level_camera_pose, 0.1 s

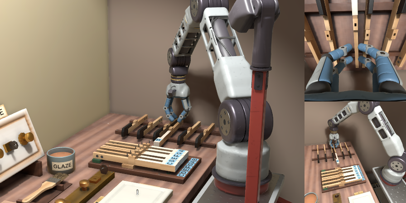R 105 643 1969, 0 100 0, -93 0 37, 13, tips 19 -15 147, 18 14 147, -18 15 147, -18 -14 147. Camera 708, 0 28 96, 100 -1 0
R526661742500600500407500537013t500500500i500500500m500500500r500500500

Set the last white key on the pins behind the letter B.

Rt500499500
